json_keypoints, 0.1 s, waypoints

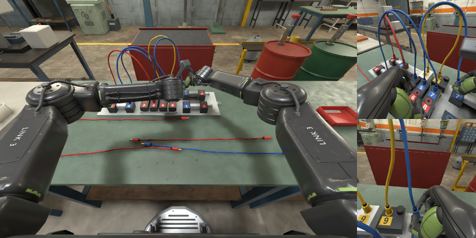R 744 -28 77, 20 50 -84, 96 -26 7, 4, tips 19 33 107, 18 57 108, 7 46 62, -10 44 56, -22 42 50. L 598 45 134, 49 -27 -83, -57 -82 -7, 13, tips 17 -27 106, 17 -67 108, 6 -43 74, -10 -40 66, -21 -39 60. Base. Head 0 49. Camera 103 0 525, 66 0 -75, 0 -100 0
{"right": {"points": [720.0, -88.9, 177.8, 732.7, -25.4, 76.1, 755.3, -31.5, 77.8], "thumb": [19.2, 33.0, 107.4], "index": [18.4, 57.4, 107.8], "middle": [6.6, 45.7, 61.9], "ring": [-9.8, 43.6, 55.5], "little": [-21.8, 42.0, 50.4]}, "left": {"points": [539.0, 77.0, 233.7, 589.1, 31.3, 133.3, 607.5, 58.0, 135.6], "thumb": [17.5, -27.3, 106.5], "index": [17.3, -66.5, 107.8], "middle": [6.5, -43.2, 74.4], "ring": [-10.1, -40.0, 66.0], "little": [-21.1, -38.9, 59.6]}, "base": [0.0, 0.0, 0.000], "head": [0.001, 0.850]}

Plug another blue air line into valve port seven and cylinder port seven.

{"right": {"points": [719.8, -89.1, 175.8, 734.4, -26.3, 74.1, 753.6, -31.6, 75.5], "thumb": [19.3, 42.3, 103.2], "index": [20.1, 48.5, 102.8], "middle": [6.6, 45.7, 61.8], "ring": [-10.1, 43.3, 55.0], "little": [-20.9, 40.6, 51.8]}, "left": {"points": [539.0, 77.0, 233.7, 588.9, 31.2, 133.3, 607.5, 58.2, 135.6], "thumb": [17.3, -26.6, 107.5], "index": [16.6, -67.1, 107.6], "middle": [6.5, -43.2, 74.6], "ring": [-10.2, -40.0, 66.1], "little": [-21.5, -39.0, 59.8]}, "base": [0.2, -0.2, 0.000]}
